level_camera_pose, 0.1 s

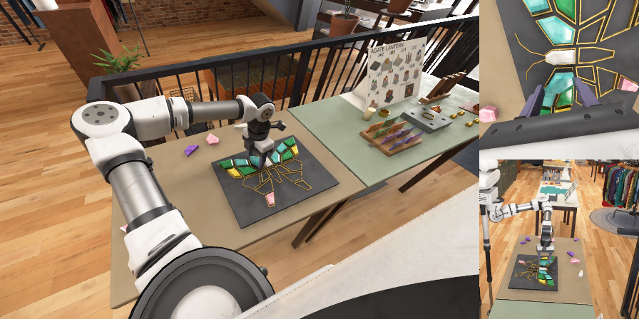R 60 518 441, 0 100 0, 57 -1 -82, 59. Base. Camera 574, 0 76 65, 100 0 0
R515630360500600500557499418059 B500500500

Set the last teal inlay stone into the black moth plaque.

R515631360500600500556499417047
